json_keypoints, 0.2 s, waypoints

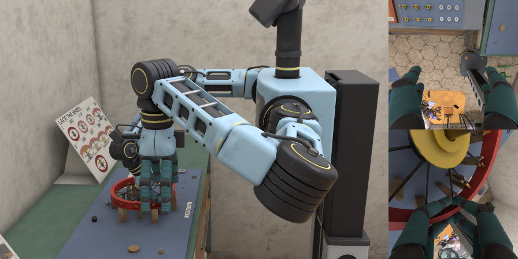R 404 -123 87, -48 -30 -83, -57 -62 55, 0, tips 19 -7 129, 19 7 130, -19 5 129, -19 -5 129. L 331 342 333, 0 0 -100, 0 -100 0, 112, tips 19 66 131, 19 -66 131, -19 -66 131, -19 66 131. Base. Camera 202 1058 683, 8 -95 -30, -100 -8 -2
{"right": {"points": [460.6, -87.4, 186.1, 409.3, -116.6, 81.2, 397.9, -129.0, 92.1], "thumb": [18.7, -7.3, 129.4], "index": [18.6, 7.2, 129.8], "middle": [-18.6, 5.2, 129.3], "ring": [-18.6, -5.1, 129.1]}, "left": {"points": [331.4, 341.7, 453.3, 331.2, 275.7, 333.4, 331.2, 407.4, 333.2], "thumb": [18.6, 66.1, 131.0], "index": [18.6, -66.1, 131.0], "middle": [-18.6, -66.1, 131.0], "ring": [-18.6, 66.1, 131.0]}, "base": [0.0, 0.0, 0.000]}

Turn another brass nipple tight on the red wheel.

{"right": {"points": [439.7, -118.2, 202.4, 406.3, -118.1, 86.7, 395.1, -133.9, 91.6], "thumb": [18.6, 6.1, 122.7], "index": [18.6, -14.7, 116.9], "middle": [-18.6, -15.5, 117.3], "ring": [-18.6, 14.7, 117.3]}, "left": {"points": [331.5, 340.6, 453.6, 331.2, 274.9, 333.6, 331.2, 406.6, 333.6]}}
